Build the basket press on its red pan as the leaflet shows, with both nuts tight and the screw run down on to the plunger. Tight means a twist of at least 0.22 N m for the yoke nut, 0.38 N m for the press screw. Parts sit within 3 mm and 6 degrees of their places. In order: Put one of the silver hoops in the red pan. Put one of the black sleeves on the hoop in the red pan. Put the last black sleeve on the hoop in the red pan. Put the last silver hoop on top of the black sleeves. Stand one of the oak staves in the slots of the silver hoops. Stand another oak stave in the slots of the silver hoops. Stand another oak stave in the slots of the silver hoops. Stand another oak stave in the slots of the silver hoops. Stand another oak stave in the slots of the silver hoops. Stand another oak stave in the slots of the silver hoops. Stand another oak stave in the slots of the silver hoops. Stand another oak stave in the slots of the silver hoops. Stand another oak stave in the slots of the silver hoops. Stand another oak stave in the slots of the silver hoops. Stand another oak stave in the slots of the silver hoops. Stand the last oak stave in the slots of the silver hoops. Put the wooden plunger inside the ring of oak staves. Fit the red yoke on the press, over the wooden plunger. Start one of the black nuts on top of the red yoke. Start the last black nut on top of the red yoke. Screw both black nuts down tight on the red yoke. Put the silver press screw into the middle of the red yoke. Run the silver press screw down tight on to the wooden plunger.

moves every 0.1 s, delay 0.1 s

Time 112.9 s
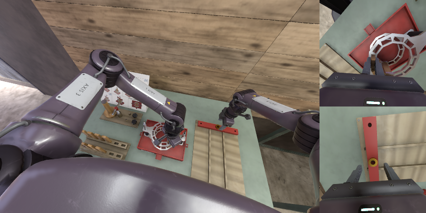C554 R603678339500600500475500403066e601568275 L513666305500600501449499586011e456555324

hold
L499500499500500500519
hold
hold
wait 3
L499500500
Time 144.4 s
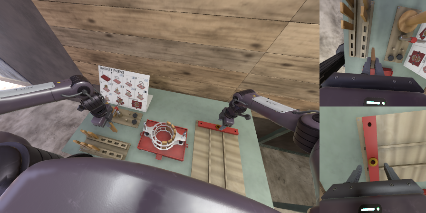C554 R603678338500600500474500403066e602568275 L430647325500600500519500598011e377551281

L550488514500496500500
Re497501503 L550488514500496499500e534493543
L550488513501497500500e538490540
L550488513501497500500e541486537
L550488512500496499500e547479534
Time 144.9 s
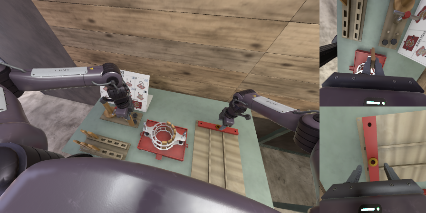C554 R603678338500600500474500403066e602568275 L458641333500600500512500599011e394548305

L550487511500496499500e549477529
L550487508500496500500e548480524
L549488504500496500500e548485519
L549489499501497500500e546483514
L546490494501497499500e544487510
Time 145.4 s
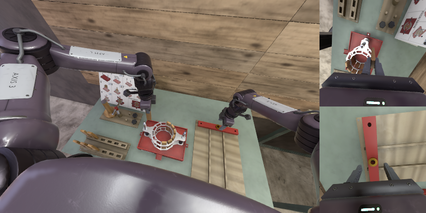C554 R603678338500600500474500403066e602568275 L485633338500600499504501600011e419538319

L538494492500497500500
L529499492500498500500
L517504495
L507507498500499499500
hold
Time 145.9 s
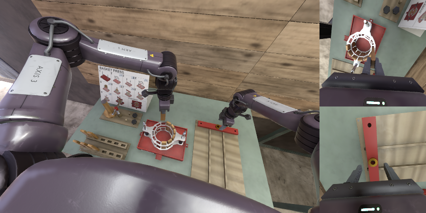C554 R603678338500600500474500403066e602568275 L504631335499600500500500600011e436535323

L499502499
hold
hold
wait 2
L498501499
L497501499
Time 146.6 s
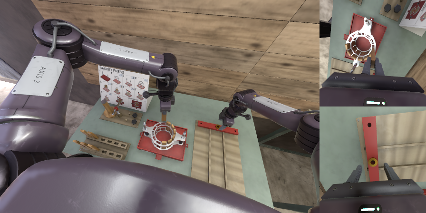C554 R603678338500600500474500403066e602568275 L505632335500600500500500600011e437536323

hold
hold
L499500499
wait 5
L500506499
L500512499501500499500
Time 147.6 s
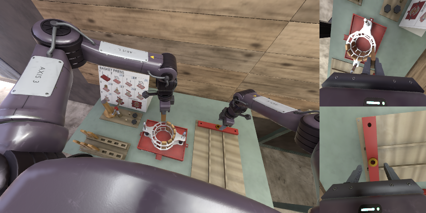C554 R603678338500600500474500403066e602568275 L504632335500600500500500600011e436536323

L500518499
L499523499
L499524499
L500522499
L499525499e509510501
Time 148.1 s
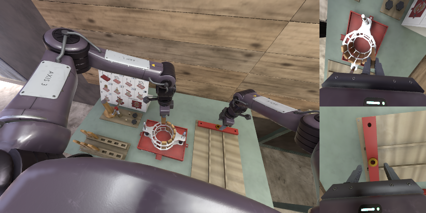C554 R603678338500600500474500403066e602568275 L505642335501600501500499600011e438542324

L499530499
L499533499
L499533499
L499529499
L499522499
